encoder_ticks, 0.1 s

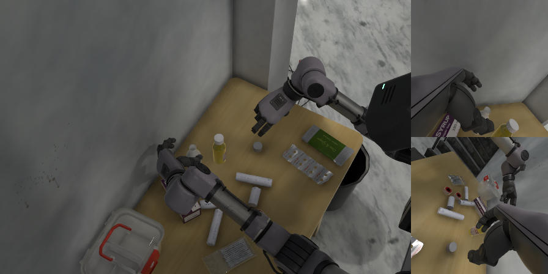R joints 17 24 109 56 -89 -58, 536 -291 149, 31 -4 -95, 33 94 7, 50, tips 15 14 124, 23 79 126, 5 80 125, -11 40 66, -27 37 59. L joints 46 -20 58 29 -59 18, 702 -87 192, -7 -80 -59, -100 8 0, 76, tips 15 -1 124, 25 -92 125, 5 -92 125, -11 -40 66, -27 -37 60. Torso joints 418. Base. Camera 231 619 1600, 26 -46 -85, -90 -44 -4
2246,2326,3293,2682,1041,1390,50,15,14,124,23,79,126,5,80,125,-11,40,66,-27,37,59,2570,1824,2706,2373,1380,2255,76,15,-1,124,25,-92,125,5,-92,125,-11,-40,66,-27,-37,60,418,0,0,2048

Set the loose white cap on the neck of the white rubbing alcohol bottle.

2248,2328,3297,2684,1037,1395,50,15,14,124,23,79,126,5,80,125,-11,40,66,-27,37,59,2570,1823,2710,2370,1375,2258,75,15,-1,124,25,-93,125,5,-92,125,-11,-40,65,-27,-37,60,393,0,0,2048
